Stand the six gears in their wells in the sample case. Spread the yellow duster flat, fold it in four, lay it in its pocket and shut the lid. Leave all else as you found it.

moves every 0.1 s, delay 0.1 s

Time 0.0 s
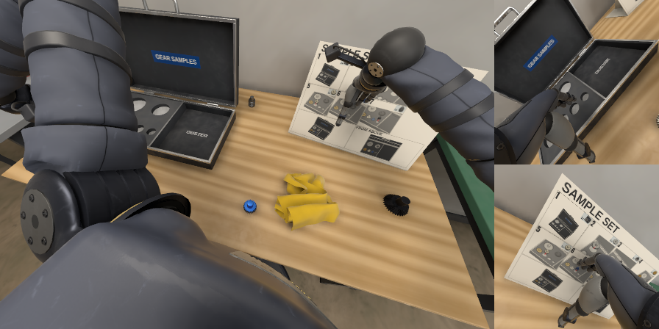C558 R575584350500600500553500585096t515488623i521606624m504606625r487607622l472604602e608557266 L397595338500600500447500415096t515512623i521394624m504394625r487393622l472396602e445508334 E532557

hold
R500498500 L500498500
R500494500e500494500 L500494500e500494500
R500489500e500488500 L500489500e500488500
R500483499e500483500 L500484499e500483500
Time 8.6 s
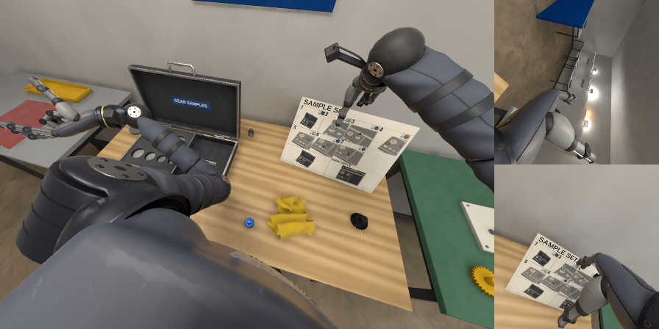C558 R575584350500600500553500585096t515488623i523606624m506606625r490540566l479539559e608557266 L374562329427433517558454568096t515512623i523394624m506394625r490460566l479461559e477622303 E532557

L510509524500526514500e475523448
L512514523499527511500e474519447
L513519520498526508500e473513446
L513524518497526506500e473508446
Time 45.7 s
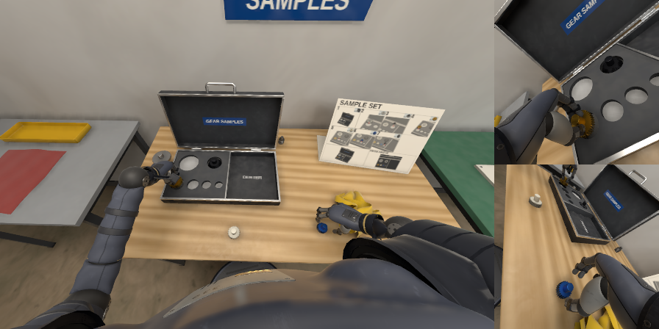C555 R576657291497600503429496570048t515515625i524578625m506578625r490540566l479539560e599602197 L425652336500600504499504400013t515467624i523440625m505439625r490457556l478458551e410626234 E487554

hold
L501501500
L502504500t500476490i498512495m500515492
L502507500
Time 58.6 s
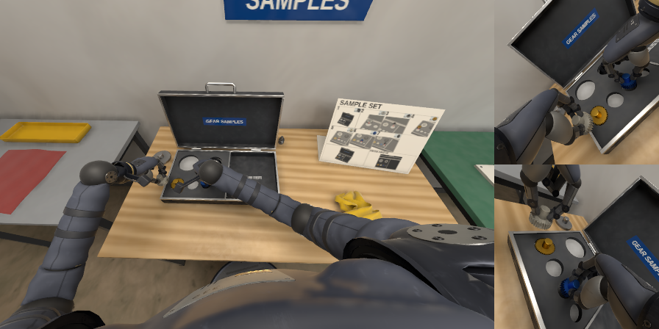C555 R457652335497600503445496583010t514533624i524559625m507558624r490543556l478542551e545625286 L417639330501600504478504402012t515467624i523441625m506439625r490457556l478458551e397618231 E487554

hold
Lt500491497m500506497
R500501500
R500503501 Lt499492498i500503499m500506498
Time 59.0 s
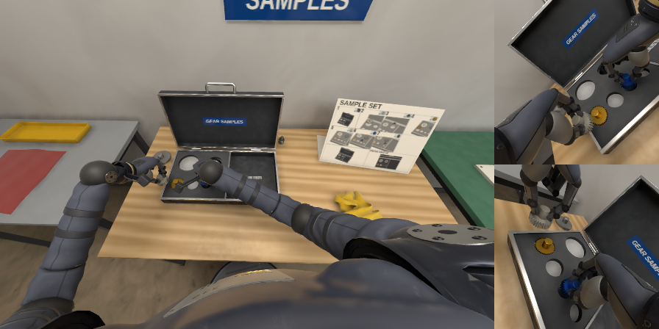C555 R457652335497600503445496583011t515533624i524559625m507558624r490543556l478542551e545625286 L417639330501600504478504402012t515467624i523441625m506439625r490457556l478458551e397618231 E487554

R500505501 Lt500490497i500504499m500506498
R501508500 Lt500488496m500507497
R501510499
R500510500 Lt500490497
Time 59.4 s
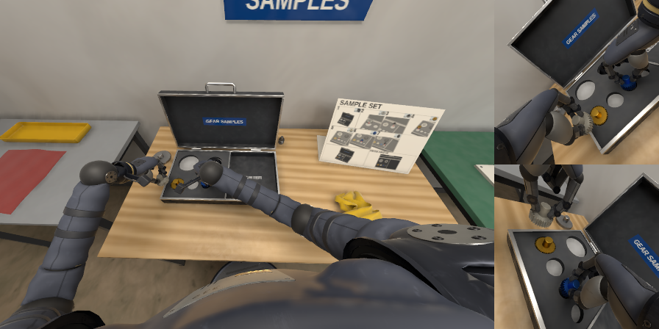C555 R457654335497600503445496583011t515533624i524559625m507558624r490543556l478542551e546625285 L417639330501600504478504402012t514467624i524441625m506439625r490457556l478458551e397618231 E487554

R500507500 Lt500491497m500507497
hold
Lm500506497
Lt500490497
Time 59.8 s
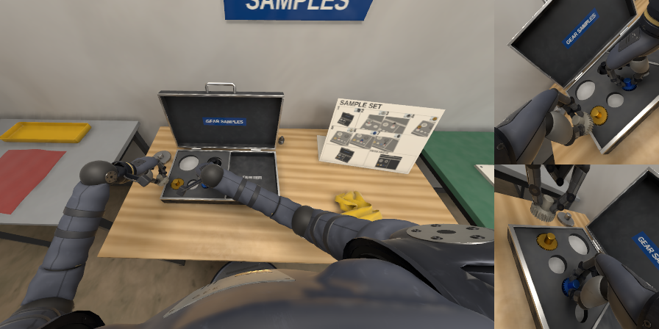C555 R457657335497600503445496583011t515533624i524559625m507558624r490543556l478542551e546625284 L417639330501600504478504402012t514467624i524441625m506439625r490457556l478458551e397618231 E487554

Lt500489497i499504498
Rt501504499i499496499 Lt501488496m500507497
R500500500t500501500i500499500m500499500 Lt501487496
Rt500498500i500502500m500502500 Lt501485495i498505498m500508497
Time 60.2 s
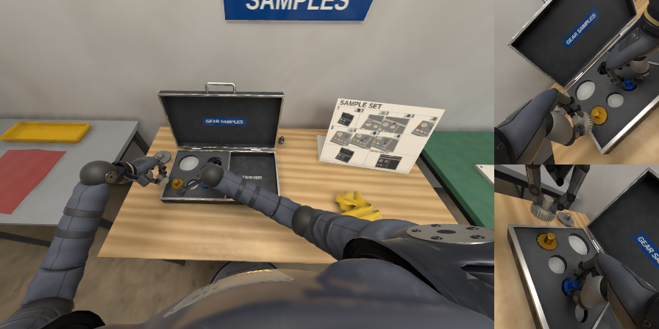C555 R457657335497600503445496583011t515533624i525559626m507558624r490543556l478542551e546626284 L417639330501600504478504402012t514467624i524441624m506439625r490457556l478458551e397618231 E487554

Rt500497500i500503500m500503500 Lt501484495i498507498m500509497
Rt500496500i500504500m500505500 Lt501483494m500510496
Rt500493500i500509500m500508501r500499502l500500502
Rt500485500i500516500m500516501r501497503l500499504 Lt501484495
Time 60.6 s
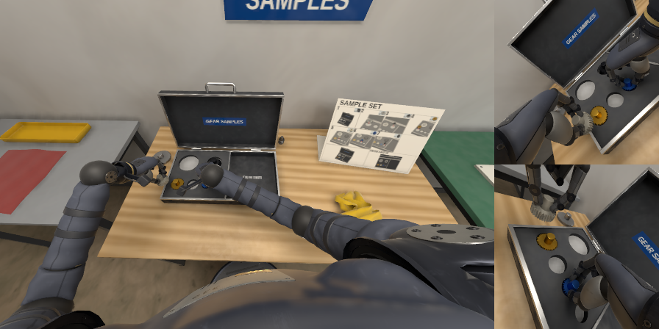C555 R457657335497600503445496583017t514530624i525562626m507561624r490543556l478542551e546626284 L417639330501600504478504402012t515467624i524441625m507439625r490457556l478458551e397618231 E487554

Rt501486500i499515500m500516501r500499505l500499503 Lt501486496i499506498m499509496
Rr500499503l501498505
Rm500505500r500501505 Lt501487496i499505498m499508497
Rt500498500r500499505l500500502 Lt501489496i499504498m500507497
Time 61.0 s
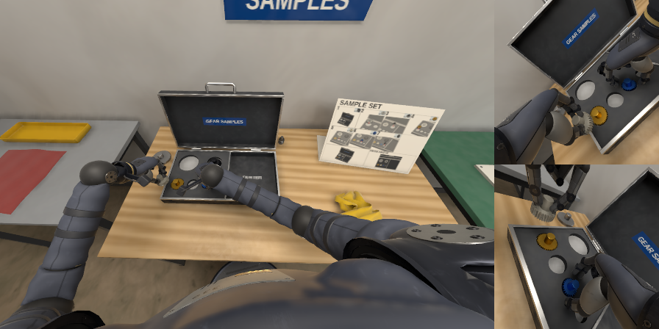C555 R457657335497600503445496583050t515515624i524579626m507579625r490541561l478540556e546626284 L417639330501600504478504402012t515467624i524441625m506439625r490457556l478458551e397618231 E487554

Rr500499504l500500502 Lt501490497
Rr500500502 Li499504499
Rr500500501 Lt501486496i499506499m500508497
Rl501500501 Lt501484495i499507498m499509496
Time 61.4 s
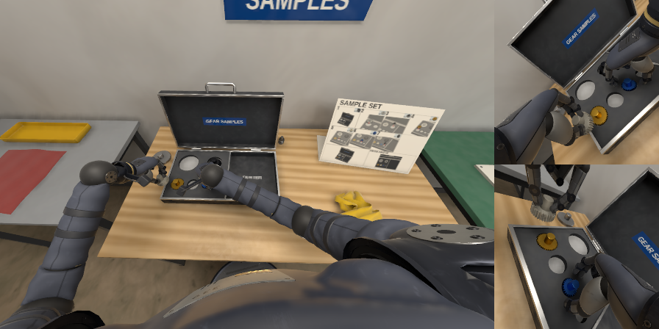C555 R457657335497600503445496583052t515513624i524580626m507580625r490540566l478539559e546626284 L417639330501600504478504402012t515467624i524441625m506439625r490457556l478458551e397618231 E487554

Lt501485495
Lt501487496i498505498m500508497
Lt501489497m500507497
R500494500 Li499504498
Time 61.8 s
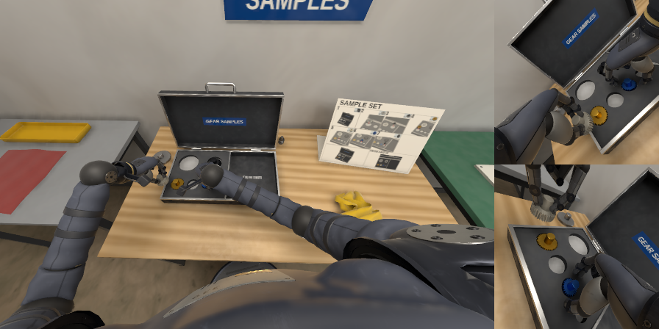C555 R457657335497600503445496583052t515513624i524580626m507580625r490540566l479539560e546626284 L417639330501600504478504402012t515467624i524441625m506439625r490457556l478458551e397618231 E487554

R500482500 Lt501490497
R507474502
R519471506 Lt501489496
R533478512 L507500502t501487496i499505499
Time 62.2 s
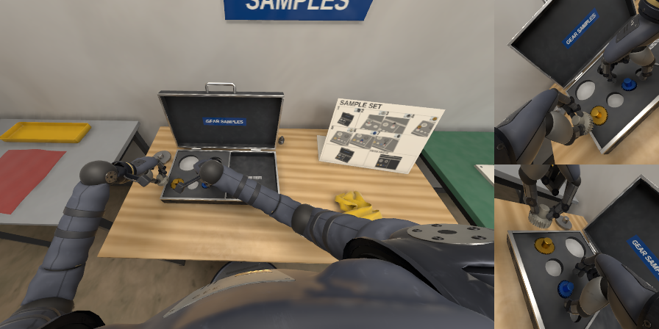C555 R458651336497600503445496583052t515513624i524580626m507580625r490540566l479539560e546625286 L417639330501600504478504402012t515467624i524441624m506439625r490457556l478458551e397618231 E487554

R543490516500501499500e537495512 L518501504t501486496m500508497
R549498518499502500500e544494510 L531503507t501484495i498507498m500509496
R550499519499502500500 L542504511500499500500t501485495
R550500518500502500500 L544509511t500487496i499506498m500508497
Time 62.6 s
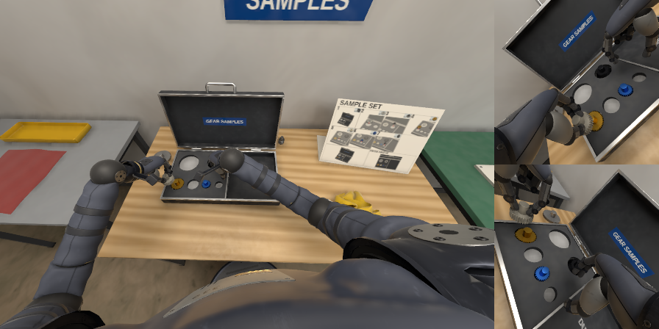C555 R475645342498600504446496584052t515513624i524580626m507580625r490540566l479539560e561623290 L425640332501600504478504402012t515467624i524441625m506439625r490457556l478458551e400620234 E487554

R550500517500503500500 L538518509t500488496
R550499516500504500500 L526524506t500489497i499505498m500507497
R550498515500504500500 L513524502t500490497
R550498514500503499500 L504518500t500491497i499504498m500507497
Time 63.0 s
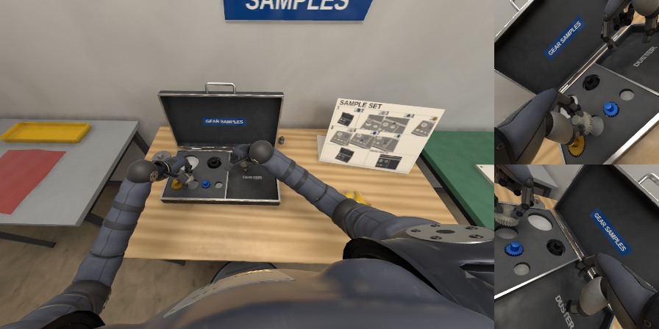C555 R497645350497600504450496586052t515513624i524580626m507580625r490540566l479539560e578621288 L440647336501600504479504402012t515467624i524441625m506439625r490457556l478458551e410625239 E487554

R550499513500503499500
R551499514500503500500 Lt501490497i499504499
R551499514 L500500500t501486496i499505499m500508497
R550498516500502500500 Lt501484495i499506498m499509496
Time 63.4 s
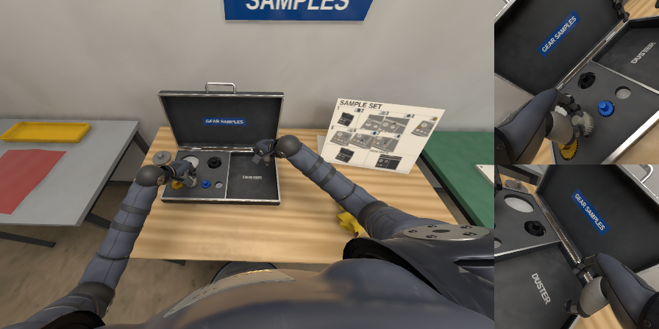C555 R523644357498600504454496589052t515513624i524580626m507580625r490540566l479539560e598614284 L442652336501600504479504402012t515467624i524441625m506439625r490457556l478458551e411625238 E487554

R549499518 Lt501485495
R548499522500502500500 Lt501487496
R546500526 Li499505498m500508497
R541500532500500500500
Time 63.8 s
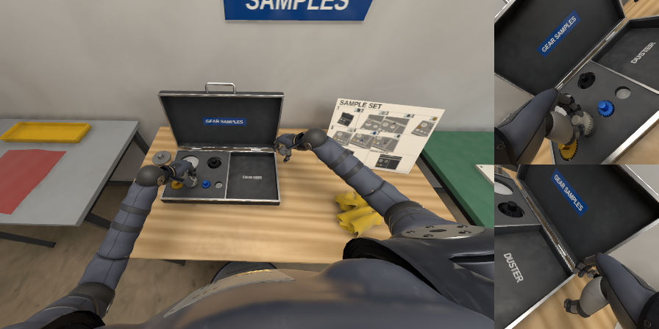C555 R541643365498600504456496590052t515513624i524580626m507580625r490540566l479539560e606608282 L442652336501600504479504402012t515467624i524441624m505439625r490457556l478458551e411626238 E487554

R535501538500499500500
R525502544500497500500 Lt500488496
R512503548500496499500
R498503550500495499500
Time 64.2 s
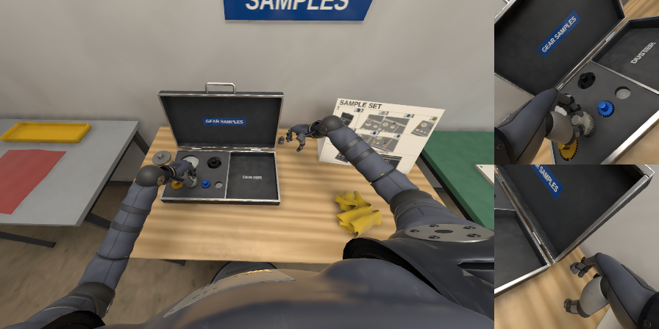C555 R557644381498600503454496589052t515513624i524580626m507580625r490540566l479539560e607603289 L442652336501600504479504402012t515467624i524441624m506439625r490457556l478458551e411626238 E487554

R485502549500494500500
R479507542501494500500
R479517531501495499500
R485523519501496499500
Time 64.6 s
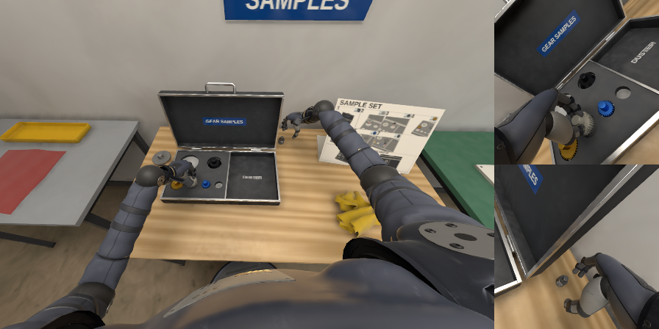C555 R552647403497600502446496584052t515513624i524580626m507580625r490540566l479539560e587599308 L442652336501600504479504402012t515467624i524441624m506439625r490457556l478458551e411625237 E487554

R492523508
R498518501
R499509500
hold
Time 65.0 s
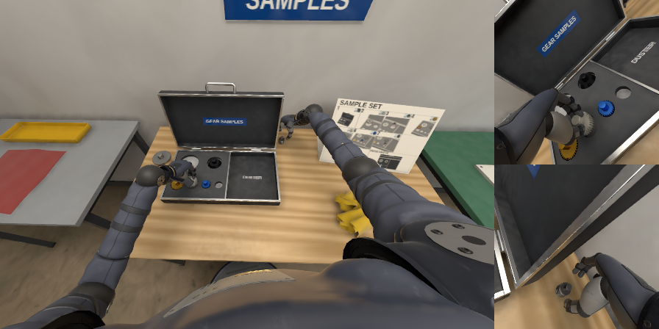C555 R549656407498600503444496583052t515513624i524580626m507580625r490540566l479539560e581600310 L442652336501600504479504402012t515467624i524441624m506439625r490457556l478458551e411625237 E487554

R500500500
hold
hold
hold
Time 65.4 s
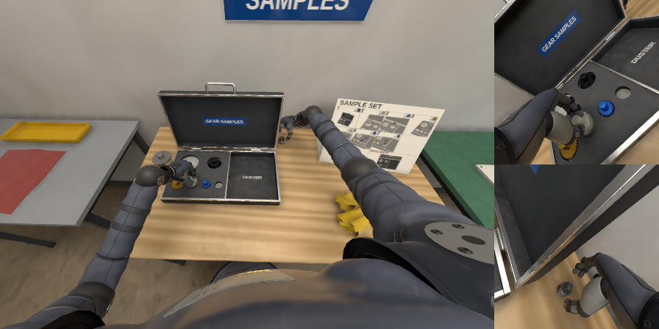C555 R549656407498600503444496583052t515513624i524580626m507580625r490540566l479539560e581600310 L442652336501600504479504402012t515467624i524441624m506439625r490457556l478458551e411625237 E487554

L501500498
L502501497
L501503498
L501504499
L500507500
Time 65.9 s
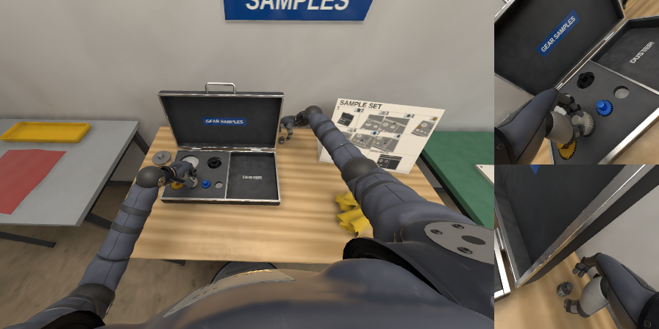C555 R549656407498600503444496583052t515513624i524580626m507580625r490540566l479539560e581600310 L442653335501600504479504402012t515467624i524441624m506439625r490457556l478458551e411626237 E487554

L500510500
L500510499
L500509499
hold
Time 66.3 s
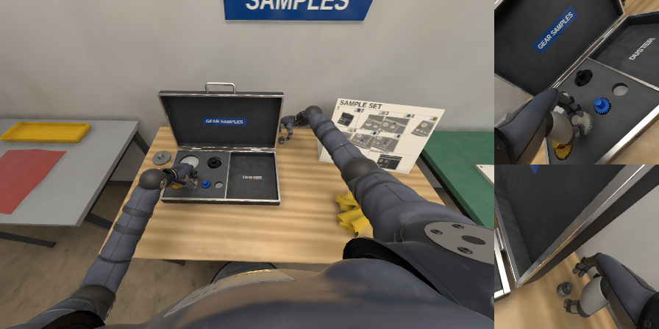C555 R549656407498600503444496583052t515513624i524580626m507580625r490540566l479539560e581600310 L442657335501600504479504402012t515467624i524441624m506439625r490457556l478458551e412626235 E487554

hold
L500500500
hold
L500500500t500490497i499504499m500506497
Lt500497499i500501500m500502499
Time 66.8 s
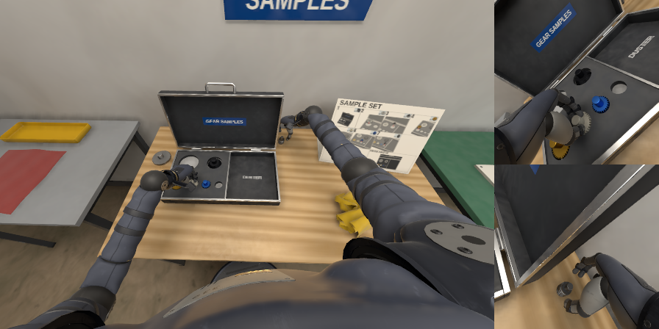C555 R549656407498600503444496583052t515513624i524580626m507580625r490540566l479539560e581600310 L442658335501600504479504402012t515467624i524441624m506439625r490457556l478458551e412626235 E487554

Lt500501500i500499500m500499500
Lt500502500i500498500m500498500
Lt500503500i500497500m500497500
Lt500504500i500496500m500496500
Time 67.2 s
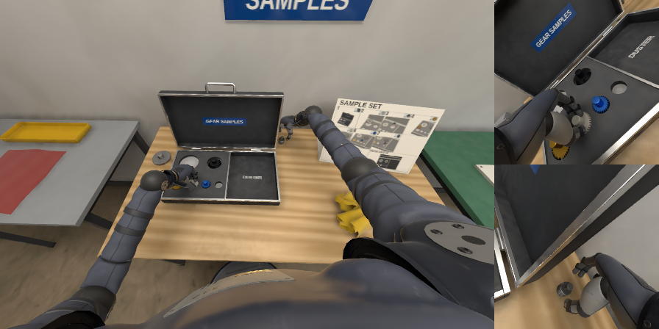C555 R549656407498600503444496583052t515513624i524580626m507580625r490540566l479539560e581600310 L442658335501600504479504402016t515469624i524439625m506437625r490457556l478458551e412626235 E487554

Lt500512500i500487500m500488500r500502504l500502504
Lt500517501i500481501m500482500l500501503
Lr500502507l501502505
Lt500508500i500491500l500500503
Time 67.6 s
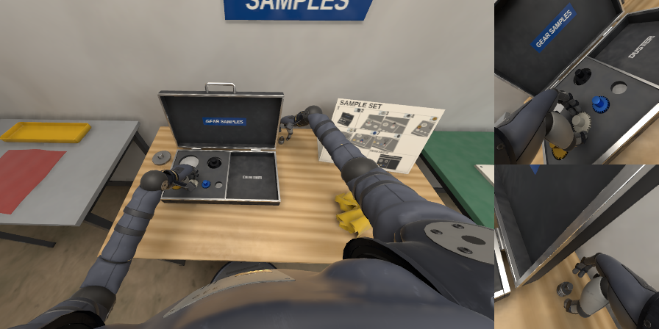C555 R549656407498600503444496583052t515513624i524580626m507580625r490540566l479539560e581600310 L442658335501600504479504402050t514485625i524421626m506420625r490459561l478460555e412626235 E487554

Lm501498500r500500504l500500503
Lr500500502l500500502
Lr500500502
Ll500500501
Ll500500501
hold
Ll501501501
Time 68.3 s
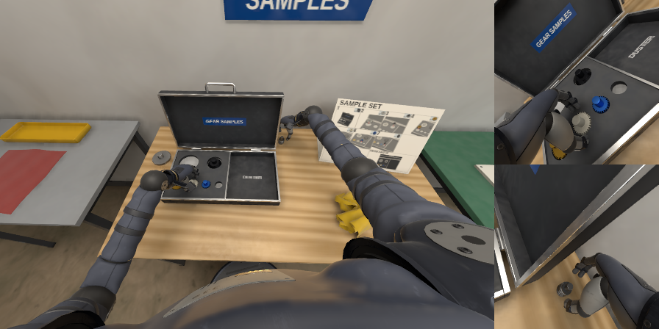C555 R549656407498600503444496583052t515513624i524580626m507580625r490540566l479539560e581600310 L442658335501600504479504402055t514488624i524418625m507418625r490460566l479461559e412626235 E487554

hold
L500498500
L499489501
L497479503500499500500
L489473509500496500500
L480473517500493500500
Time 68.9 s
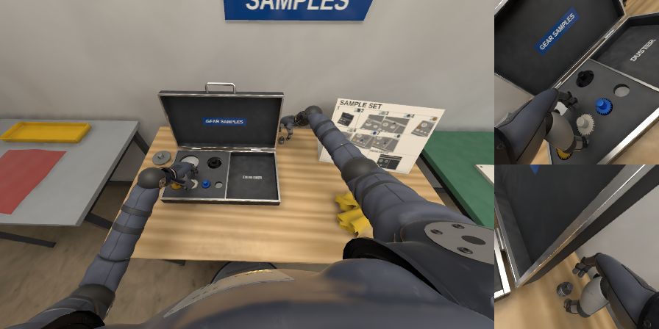C555 R549656407498600503444496583052t515513624i524580626m507580625r490540566l479539560e581600310 L441652336501600504480504402055t514488624i524418625m507418625r490460566l479461559e411625239 E487554

L471482525500490500500
L465493530500488500500
L462499532500487500500
L462500532500488500500
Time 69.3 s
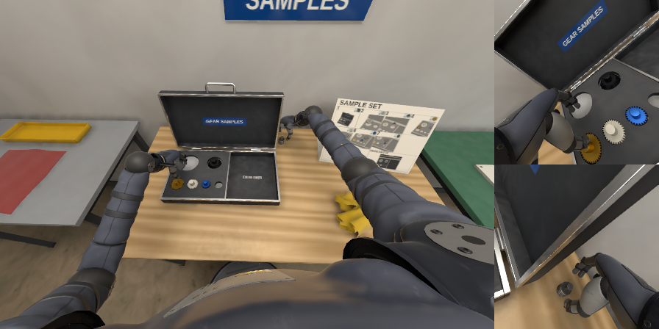C555 R549656407498600503444496583052t515513624i524580626m507580625r490540566l479539560e581600310 L427645348500600504496504400055t514488624i524418625m507418625r490460566l479461559e410622248 E487554

L462500532500488500500
L462499533501487501500
L462499533501487501500
L462500532500487500500
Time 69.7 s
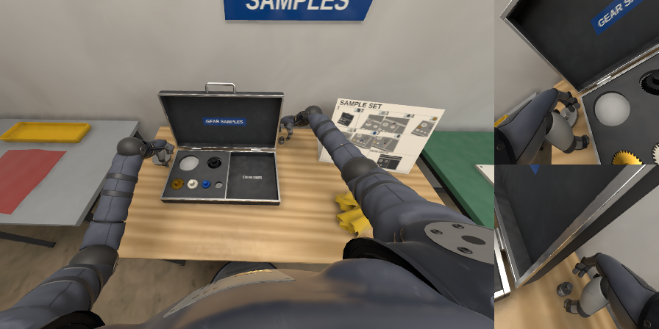C555 R549656407498600503444496583052t515513624i524580626m507580625r490540566l479539560e581600310 L413645360500600503513503401055t514488624i524418625m507418625r490460566l479461559e410618257 E487554

L463503531500487500500
L465506530501488501500
L473515523501491501500
L482524516501494501500
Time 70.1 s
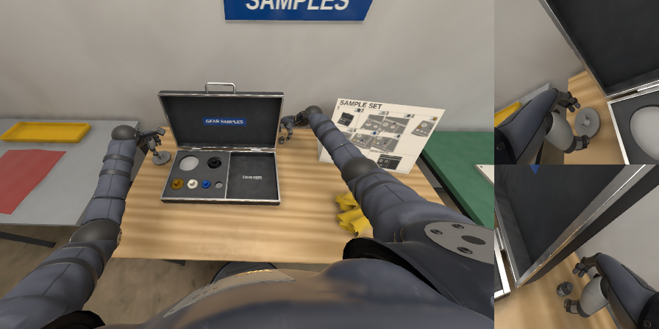C555 R549656407498600503444496583052t515513624i524580626m507580625r490540566l479539560e581600310 L395647375499600503533503406055t514488624i524418625m507418625r490460566l479461559e412608272 E487554

L490526508501496501500
L496521503
L499513500
hold
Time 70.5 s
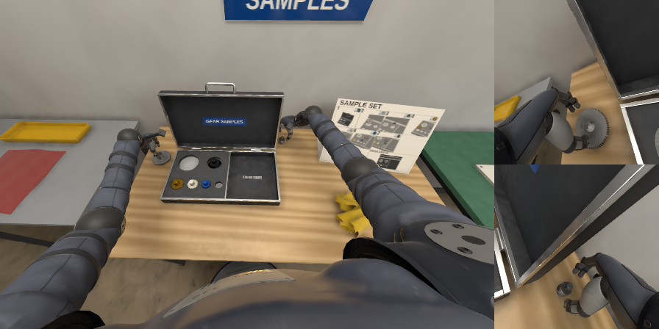C555 R549656407498600503444496583052t515513624i524580626m507580625r490540566l479539560e581600310 L391657378499600503537504407055t514488624i524418625m507418625r490460566l479461559e413607275 E487554

hold
L500500500
hold
hold
R499510501
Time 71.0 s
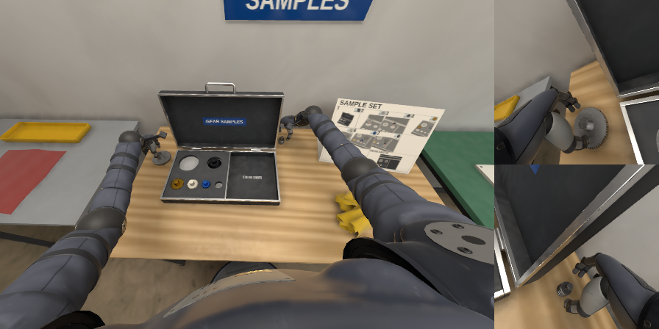C555 R549656407498600503444496583052t515513624i524580626m507580625r490540566l479539560e581600310 L391658378499600504537504407055t514488624i524418625m507418625r490460566l479461559e414607275 E487554

R498519503
R498521503
R499517501 L500501500
R500510499
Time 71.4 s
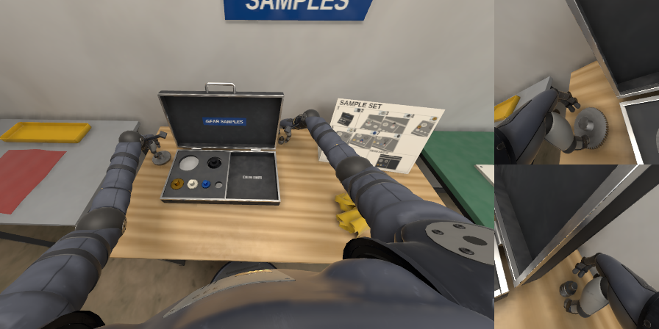C555 R548662408498600503444496583052t515513624i524580626m507580625r490540566l479539560e577600311 L391658378499600504537504407055t514488624i524418625m507418625r490460566l479461559e414607275 E487554

R501503499
hold
hold
Rt500504500i500495500m500496500 L500509500t501496500i500504500m500504500
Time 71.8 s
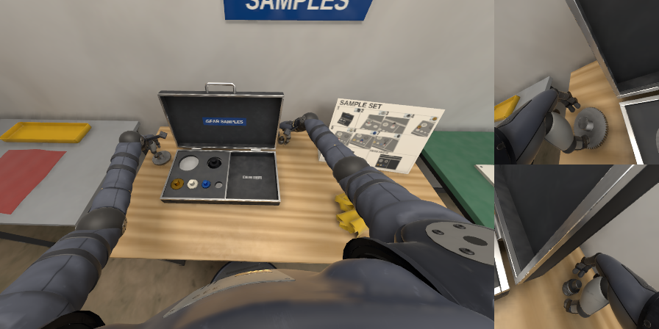C555 R548665408498600503444496583052t515513624i524580626m507580625r490540566l479539560e576600312 L391658378499600504537504407055t514488624i524418625m507418625r490460566l479461559e414607275 E487554

Rt500512500i500488500m500488500 L500518499t501488500i500512500m500512500
Rt500512500i500487500m500488500 L500519499i500512500m500512500
Rt500511500i500486500m500488500 L500515500t500489500i500512500m500512500
Rt500507500i500493500m500495500 L500508500t500490500i500511500m500511500
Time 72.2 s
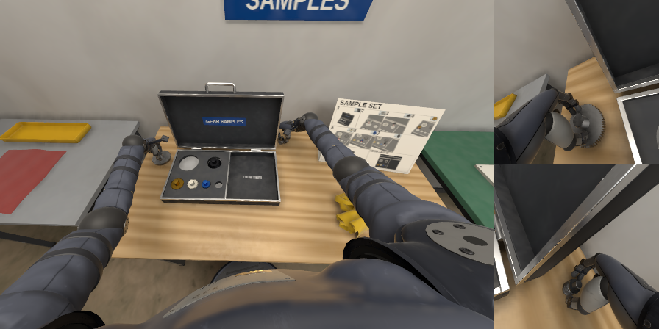C555 R548665408498600503444496583033t515522625i524569626m507570625r490540566l479539560e576600312 L391664378499600504537504407036t515479624i524428625m507428625r490460566l479461559e415607275 E487554

Rt500497500i500498499m500495500 L500503500t500491500i500505500m500505500
Rt501507498i499494498m499497499 Lt500496500i499502500m500501500
Rt502521494i498488496m499491496r500500497l500500498 Lt500494498i499504499m499505498
Rt503534488i497483495m499487494 Lt501482494i498510497m499511495r500500498l500499498
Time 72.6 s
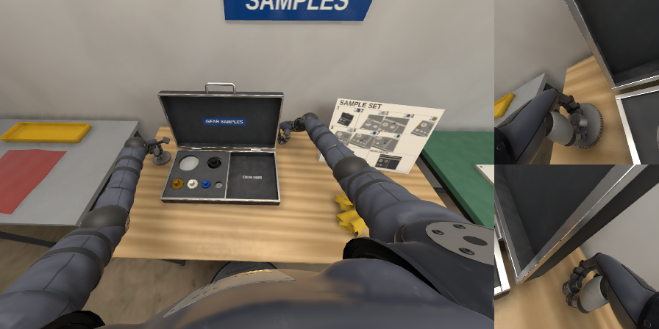C555 R548665408498600503444496583026t515524625i524564626m506564626r490540566l479539560e576600312 L391665379499600504537504407023t515472625i524435626m507434626r490460566l479461559e415607276 E487554

Rt504535487i497482494m500486494r500500497l501500497 Lt503470488i498516495m499517493r500500497
Ri497481493m500485493r500500497 Lt504468487i498516494m499517493l501500497
Rt504534487r500500497l501501498 Lt504468487i497517494m499517493r500500497l501500498
Rt504531489i497482494m499487494r500500497l500500498 Lr500500497l501500498
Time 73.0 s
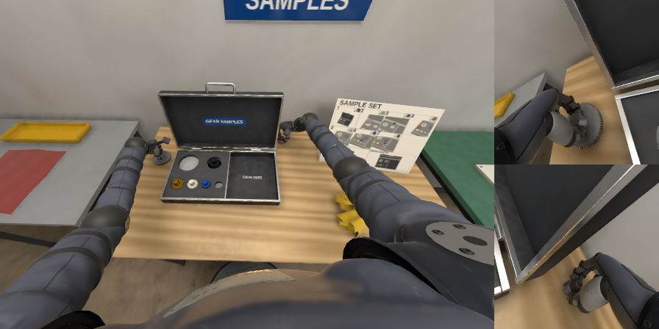C555 R548665408498600503444496583023t515526624i524564626m507564625r490540562l479539556e576600312 L391666378499600504537504407019t515471624i524437625m506436625r491460563l479461557e415607276 E487554

Rt503525492i497486496m499490496r500500497l500500498 Lt503469487l500500498
R499496500l500500498 Lt503470488i498516495m500516493r499500497l500500498
R500491500r500501497l500501498 L499501499t503472489i498515495m501515493l500500498
R500482501l500501498 L499498499t503473490i498514495m501514494r500499497l500499498
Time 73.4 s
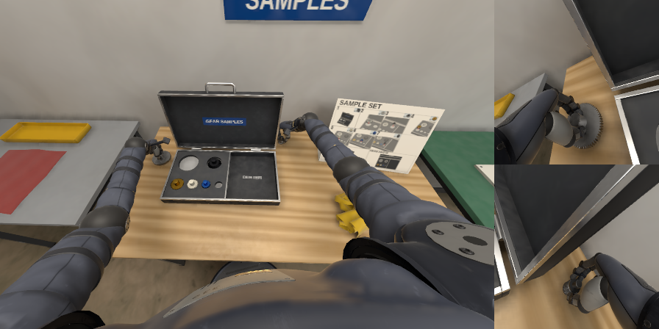C555 R548664408498600503444496583023t515526624i524564626m506564625r490540559l479540554e576600312 L391666378499600504537504407019t515471624i524437625m505437625r490460560l479460554e415607276 E487554

R500474501 L499493499t503475491i498513496l500499498
R500464499t504528490i498484494m499488495r499501499l500501498 L499482499t502477492i498512496m499513495r500499498
R502458496t504531488i497482493m499486494 L500469500t502478492i498511496m499512495r499499499l500499499
R510461485500503501500t505534486i497480492m499485493r500501499 L501457501t501480493l500499499
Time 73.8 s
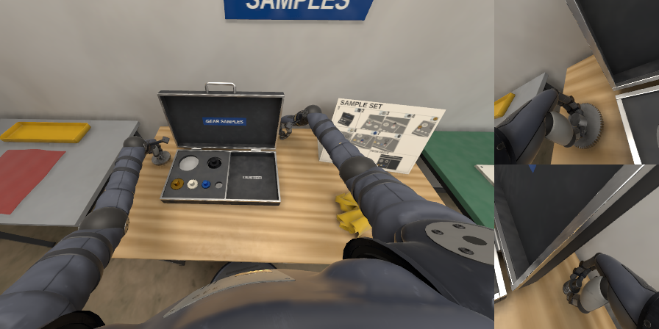C555 R549651407498600503444496583023t515526624i524564626m506564625r490541557l478541551e583598310 L391662377499600503537503407020t515471624i525437626m506436626r490459557l479459552e414607274 E487554

R519471473500505501500i497481493m500485493r500502499e539501478 L502452499500501500500t501481494i498510497m499511496r500499499
R522483462500506500500t504534487 L509455492500503500500r500498499
R520491453500507500500t504533487 L519465484500506500500t502479493i498510497m500511495
R511494448500506501500 L531480475500510500500
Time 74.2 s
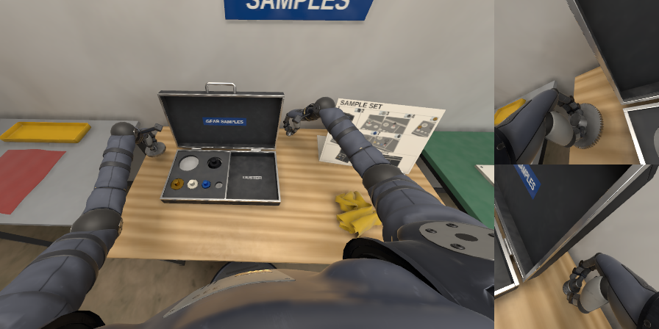C555 R555641398498600504450496586023t515526624i525564626m506564625r490543556l478542551e597599301 L392646377499600504535504407020t515471624i524437625m506436626r490458556l478458551e412607273 E487554

R500494448499505501500 L539489472500513500500
R487496450499503500500 L548497477500514500500
R476497454 L552498487500514500500t502478493i498511497m499512495
R466499461 L555500495500515499500
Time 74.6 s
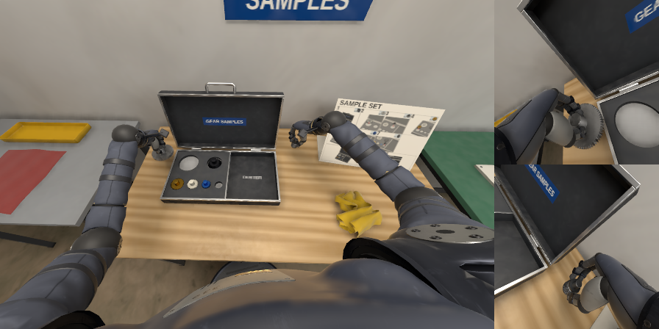C555 R554639374499600504456496590023t514526624i525563626m506564625r490543556l478542551e612601284 L412641366499600504516504401020t515472624i524437625m507436626r490457556l478458551e413616263 E487554

R460500467499499501500 L551502498500514499500
R454500472499498501500 L535512498500509500500
R452500477500497500500 L519521498500505500500t502479493i498510496m500511495
R450500479500497500500t506534487i496481493 L506524498t502480493
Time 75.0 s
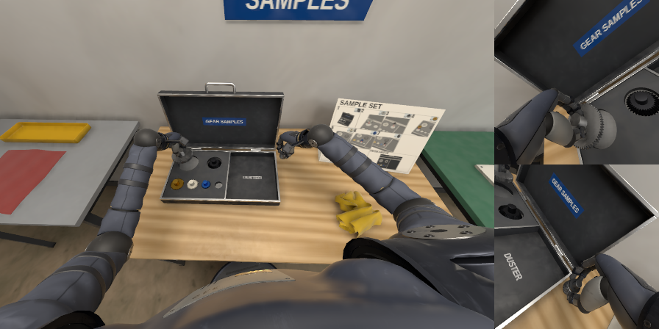C555 R538639361498600504455496589023t514526624i525563626m506564625r490543556l478542551e608606282 L429644365500600504500504400020t515472624i525437626m506437626r490457556l478458551e417618262 E487554

R449500481500497500500 L501520499t502481494i498509497
R450501482500497500500 L500511499t502479494
R451501482500498500500 Lt502478493i498510497
R451501480500498500500
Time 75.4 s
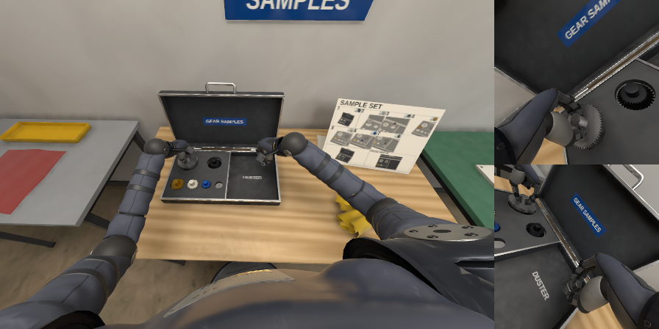C555 R517640352498600504451496587023t515526624i525564626m506564625r490543556l478542551e595614286 L431654365500600504498504400020t515472624i524437625m507437626r490457556l478458551e419620261 E487554

R451500480500498500500
R451501479 Lt502479493
R451501479500498500500
R451502479500497500500
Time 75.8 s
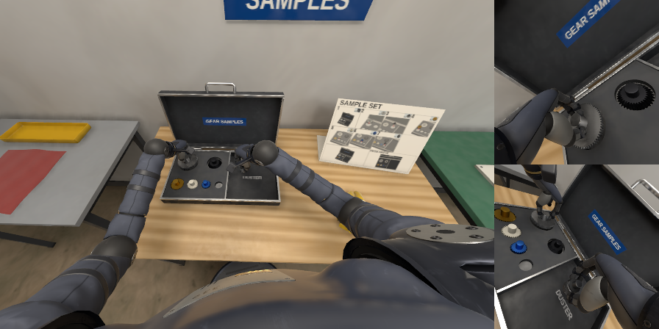C555 R492641343498600503449496586023t515526624i525564626m506564625r490543556l478542551e573621289 L431654365500600504498504400020t515472624i525437625m507437626r490457556l478458551e419620261 E487554

R453503481500497501500
R461511485500498501500e472504499
R471520489500498500500
R486523494
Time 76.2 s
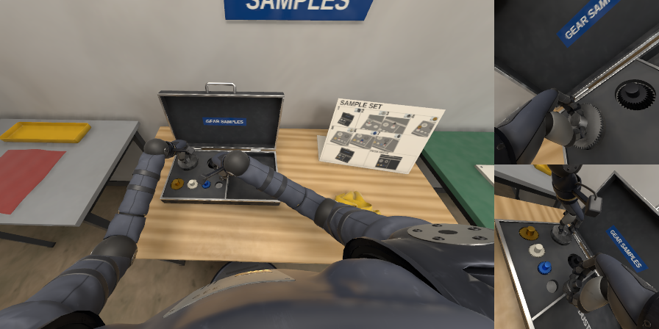C555 R475644336498600503446496584023t515526624i525564626m506564625r490543556l478542551e561623289 L431654365500600504498504400020t515472624i525437625m507437626r490457556l478458551e419620261 E487554

R497520498i496480492
R501512499
R501504499
hold
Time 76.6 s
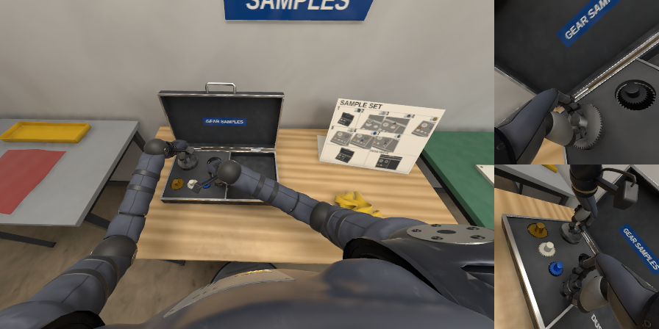C555 R471652335498600503445497584023t515526624i525563626m506564625r490543556l478542551e559625287 L431654365500600504498504400020t515472624i525437625m507437626r490457556l478458551e419620261 E487554

hold
R500501500
R500504500
R500506499
